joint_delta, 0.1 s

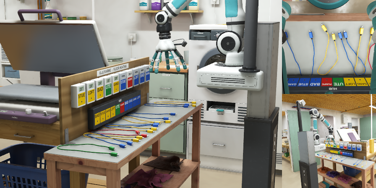R joints 0 -5 137 0 54 -36, 372 2 284, -10 1 -99, 81 59 -8, 158, tips 0 -90 147, 85 -28 147, 53 73 147, -53 73 147, -85 -28 147. Torso joints 770. Base. Camera -366 2118 562, 38 -91 -18, -92 -38 0

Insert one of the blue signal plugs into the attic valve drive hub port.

R579505494486500430500 B500500500
